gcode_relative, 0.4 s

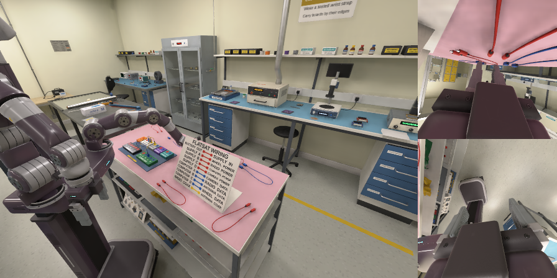R 310 -273 298, 0 0 -100, 0 -100 0, 94. L 671 380 53, 81 -10 -58, 12 99 -1, 25. Base. Camera 715 -680 773, -2 88 -47, 100 1 -3

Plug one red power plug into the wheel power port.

T2 G91 G1 X16.8 Y1.0 Z-27.1
